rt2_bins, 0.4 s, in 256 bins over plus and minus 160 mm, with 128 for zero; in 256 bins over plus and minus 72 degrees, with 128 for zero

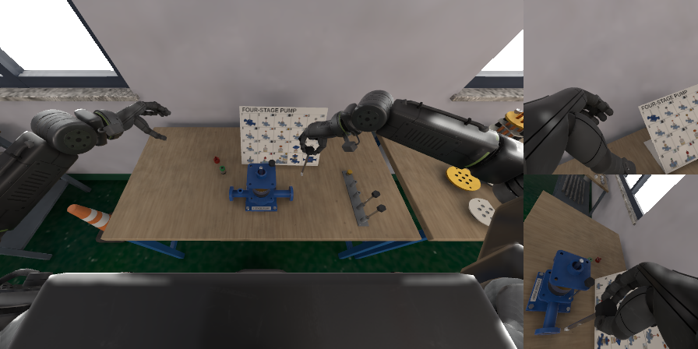R 485 -152 1167, 1 0 -100, 52 85 0, 20, tips 13 23 104, 20 54 106, 5 57 105, -9 35 47, -18 35 43. L 515 280 1244, 30 -50 -82, -94 0 -34, 65, tips 12 0 104, 18 -78 105, 3 -78 105, -11 -79 102, -23 -80 90. Base. Head 0 57. Camera 123 0 1589, 54 0 -84, 0 -100 0

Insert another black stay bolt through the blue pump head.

0 113 193 134 128 128 141 237 128 128 128 128 128 128 128 128 128 128 128 128 128 128 128 128 128 128 128 128 128 49 128 128 128 128 128 128 128 128 128 128 128 128 128 128 128 128 128 128 128 128
